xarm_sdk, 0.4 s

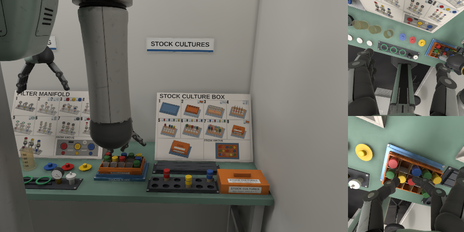R 436 -229 95, 0 0 -100, 22 -98 0, 25, tips 0 -22 145, 23 103 129, 0 21 147, -23 102 130. L 485 14 334, 0 0 -100, 0 -100 0, 126, tips 0 76 145, 23 -74 147, 0 -74 147, -23 -74 147. Base. Camera -487 -269 529, 93 -18 -32, -19 -98 1
right.set_servo_cartesian([435.9, -229.3, 95.1, 179.9, 0.2, 12.5])
right.set_gripper_position(170)
right.move_thumb(0.0, -22.1, 145.2)
right.move_index(23.0, 102.6, 129.1)
right.move_middle(0.0, 20.7, 146.9)
right.move_ring(-23.0, 102.3, 129.5)
left.set_servo_cartesian([485.0, 13.6, 333.9, -179.9, 0.1, 0.0])
left.set_gripper_position(850)
left.move_thumb(0.0, 75.8, 144.9)
left.move_index(23.0, -74.1, 146.5)
left.move_middle(0.0, -74.1, 146.5)
left.move_ring(-23.0, -74.1, 146.5)
base.move(0.0, 0.0, 0.0)

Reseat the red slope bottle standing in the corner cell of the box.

right.set_servo_cartesian([459.8, -200.4, 89.5, 180.6, -0.1, 32.4])
right.set_gripper_position(169)
right.move_thumb(0.0, -22.0, 145.3)
right.move_index(23.0, 101.7, 129.8)
right.move_middle(0.0, 20.6, 147.0)
right.move_ring(-23.0, 102.3, 129.7)
left.set_servo_cartesian([485.1, 13.6, 333.8, -180.0, 0.2, 0.0])
